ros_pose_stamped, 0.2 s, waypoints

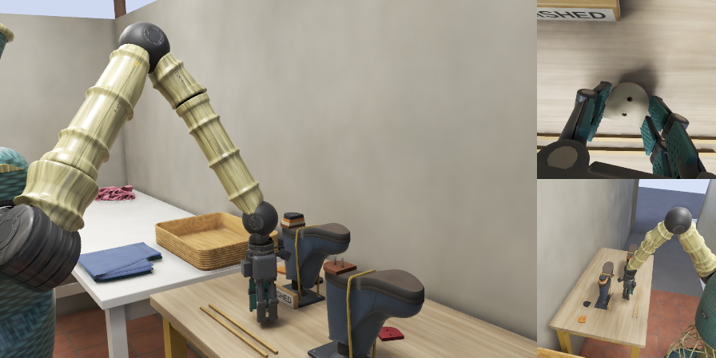R 562 -355 36, 0 0 -100, -58 -81 -1, 52. Base. Camera -378 -1079 566, 79 59 -17, 59 -81 -3
pose: {position: {x: 0.5616, y: -0.3551, z: 0.0358}, orientation: {x: -0.952, y: 0.307, z: -0.002, w: 0.002}}
gripper: {position: 0.0521}
base: {forward: 0.0000, left: 0.0000, turn_left: 0.000}

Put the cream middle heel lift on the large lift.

pose: {position: {x: 0.5582, y: -0.3664, z: 0.0756}, orientation: {x: -0.968, y: 0.252, z: -0.001, w: 0.002}}
gripper: {position: 0.0432}
base: {forward: -0.0002, left: 0.0000, turn_left: 0.000}
